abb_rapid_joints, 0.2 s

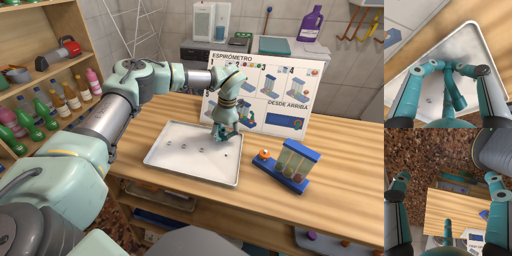R joints -14 120 22 100 -96 109 74, 390 -461 248, 0 0 -100, 0 100 0, 142, tips 0 -82 147, 71 41 147, -71 41 147. L joints 94 32 -103 75 -113 96 -67, 593 226 23, 0 0 -100, 17 -98 0, 14, tips 0 16 145, 13 -7 145, -13 -6 145. Torso joints 319. Base. Head 33 41. Camera 97 44 512, 64 41 -65, 54 -84 0
T_ROB_R: MoveAbsJ [-14.2,120.0,21.8,99.8,-95.7,109.2,74.3], vmax, fine, tool0;
T_ROB_R: g_MoveTo 142.1;
T_ROB_R: Set_thumb [0.0,-81.8,146.7];
T_ROB_R: Set_index [70.7,40.8,146.7];
T_ROB_R: Set_middle [-70.7,40.8,146.7];
T_ROB_L: MoveAbsJ [93.6,32.5,-103.0,75.3,-113.2,95.6,-66.9], vmax, fine, tool0;
T_ROB_L: g_MoveTo 14.1;
T_ROB_L: Set_thumb [0.0,15.7,145.0];
T_ROB_L: Set_index [13.4,-7.1,145.5];
T_ROB_L: Set_middle [-12.9,-6.0,144.7];
Set_torso [318.6];
Set_base [0.0,0.0,0.0];
Set_head [32.7,40.6];

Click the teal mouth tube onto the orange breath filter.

T_ROB_L: MoveAbsJ [94.4,32.5,-103.0,75.5,-113.0,96.3,-67.1], vmax, fine, tool0;
T_ROB_L: g_MoveTo 10.5;
T_ROB_L: Set_thumb [0.0,-6.1,132.1];
T_ROB_L: Set_index [-14.6,8.8,123.6];
T_ROB_L: Set_middle [14.8,7.8,124.0];
Set_base [0.0,-0.1,0.0];
Set_head [32.5,40.6];
